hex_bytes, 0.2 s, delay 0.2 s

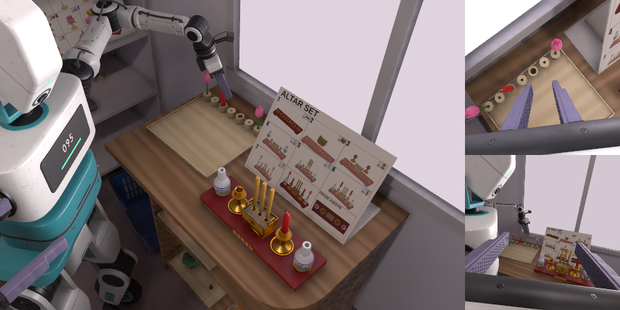R -339 609 422, 53 7 84, 84 4 -53, 128. L -16 903 1176, 33 94 7, 24 -1 -97, 38. Camera 1089, 0 72 70, 100 0 0

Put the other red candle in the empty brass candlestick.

8008008008008008000007C96478C38768126F1B3E
